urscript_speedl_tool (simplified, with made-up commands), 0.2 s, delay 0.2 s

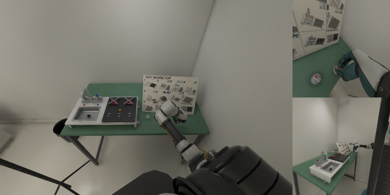R 219 674 460, 0 100 0, 94 0 33, 8, tips 15 34 124, 24 57 125, 6 57 125, -10 41 58, -21 40 53. Base. Head -30 44. Camera 1551, 0 70 72, 100 0 0

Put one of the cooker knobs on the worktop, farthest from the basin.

speedl(in_tool([0.086, -0.211, -0.046, 0.00, 0.00, 0.25]), a=5)
rq_move(255)
set_thumb([-0.004, -0.005, 0.002])
set_index([0.000, 0.000, 0.000])
set_middle([0.000, 0.000, 0.000])
set_ring([0.000, 0.000, 0.000])
set_little([0.000, 0.000, 0.000])
set_base([0.000, 0.000, 0.00])
set_head([0.00, 0.00])
